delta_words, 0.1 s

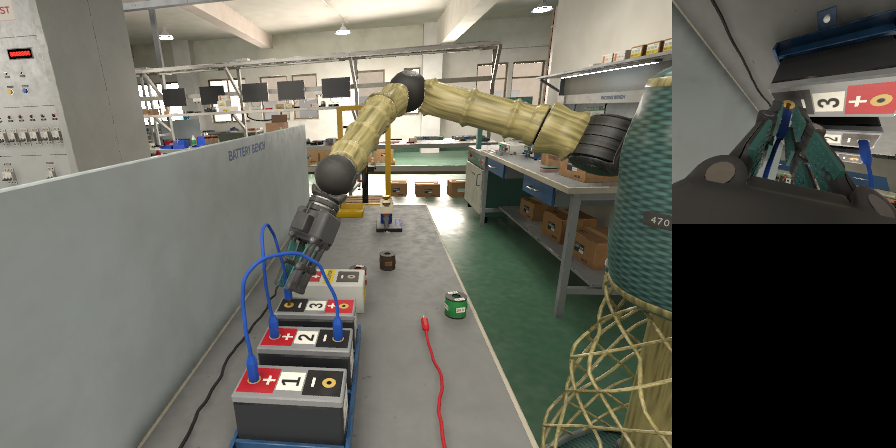R -99 315 657, -41 81 -42, 77 6 -63, 15. Base. Camera 460, -1 29 96, 100 4 0

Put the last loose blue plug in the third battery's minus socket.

R down 9 near 1 close 15 B500500500
